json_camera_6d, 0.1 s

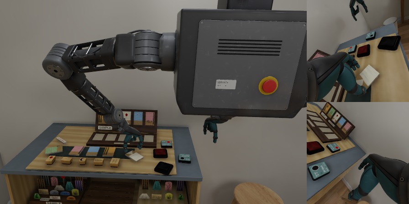R 296 179 1123, -3 95 31, -30 -31 90, 53, tips 15 0 124, 15 93 125, 6 44 74, -10 40 66. L -107 241 1116, -8 94 34, -83 13 -54, 62, tips 15 -9 124, 24 -85 125, 6 -86 125, -10 -40 66. Base. Camera 652, 2 -95 -33
{"right": {"position": [0.296, 0.179, 1.123], "rotation": [-0.954, 0.071, -0.292, -0.300, -0.307, 0.903], "gripper": 0.053, "thumb": [0.015, 0.000, 0.124], "index": [0.015, 0.093, 0.125], "middle": [0.006, 0.044, 0.074], "ring": [-0.010, 0.040, 0.066]}, "left": {"position": [-0.107, 0.241, 1.116], "rotation": [0.552, 0.325, -0.768, -0.831, 0.130, -0.541], "gripper": 0.062, "thumb": [0.015, -0.009, 0.124], "index": [0.024, -0.085, 0.125], "middle": [0.006, -0.086, 0.125], "ring": [-0.010, -0.040, 0.066]}, "base": [0.000, 0.000, 0.000]}

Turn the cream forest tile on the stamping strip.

{"right": {"position": [0.296, 0.179, 1.123], "rotation": [-0.954, 0.072, -0.292, -0.300, -0.308, 0.903], "gripper": 0.053, "thumb": [0.015, 0.000, 0.124], "index": [0.015, 0.093, 0.125], "middle": [0.006, 0.044, 0.074], "ring": [-0.010, 0.041, 0.066]}, "left": {"position": [-0.106, 0.242, 1.115], "rotation": [0.619, 0.309, -0.723, -0.782, 0.153, -0.604], "gripper": 0.062, "thumb": [0.015, -0.009, 0.124], "index": [0.024, -0.085, 0.125], "middle": [0.006, -0.086, 0.125], "ring": [-0.010, -0.040, 0.066]}, "base": [0.000, 0.000, 0.000]}
